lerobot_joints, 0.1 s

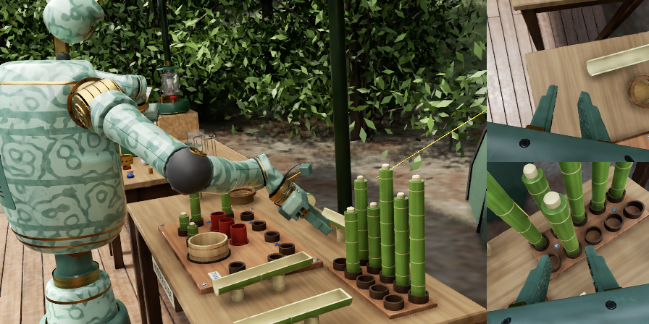R joints 24 68 -41 108 38 -76 -74, 488 -485 152, 59 -41 -70, -59 -81 -1, 45. L joints 116 70 -119 128 96 -106 -36, 426 388 288, 30 37 -88, 79 -62 1, 28. Torso joints 375. Base. Camera -402 -1567 660, 51 83 -23, 84 -54 -8
{"right_j1.pos": 23.7, "right_j2.pos": 68.1, "right_j3.pos": -41.4, "right_j4.pos": 107.6, "right_j5.pos": 37.5, "right_j6.pos": -76.3, "right_j7.pos": -74.0, "right_grip.pos": 41, "left_j1.pos": 116.0, "left_j2.pos": 70.4, "left_j3.pos": -118.6, "left_j4.pos": 127.6, "left_j5.pos": 96.3, "left_j6.pos": -106.5, "left_j7.pos": -35.6, "left_grip.pos": 26, "t1.pos": 374.9, "forward.pos": 0.0, "left.pos": 0.0, "turn_left.pos": 0.0}

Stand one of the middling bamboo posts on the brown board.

{"right_j1.pos": 25.1, "right_j2.pos": 66.4, "right_j3.pos": -41.8, "right_j4.pos": 103.7, "right_j5.pos": 37.0, "right_j6.pos": -74.0, "right_j7.pos": -76.9, "right_grip.pos": 41, "left_j1.pos": 116.0, "left_j2.pos": 70.4, "left_j3.pos": -118.6, "left_j4.pos": 127.6, "left_j5.pos": 96.3, "left_j6.pos": -106.5, "left_j7.pos": -35.6, "left_grip.pos": 26, "t1.pos": 374.9, "forward.pos": 0.0, "left.pos": -0.1, "turn_left.pos": 0.0}
